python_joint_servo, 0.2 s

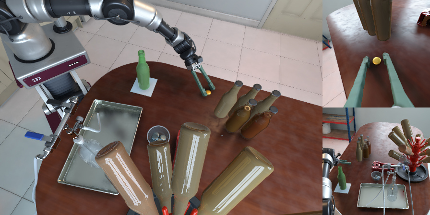R joints -55 80 14 57 -98 50 -57, 570 603 17, 81 9 -57, 11 -99 0, 43. Torso joints 184. Camera 856 88 732, -40 31 -86, 57 82 3
arm.servo_j([-0.954, 1.393, 0.237, 0.996, -1.711, 0.865, -0.997])
arm.gripper.move(0.043)
torso.move(0.184)

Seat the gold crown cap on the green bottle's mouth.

arm.servo_j([-0.955, 1.403, 0.237, 0.985, -1.710, 0.863, -0.999])
arm.gripper.move(0.033)
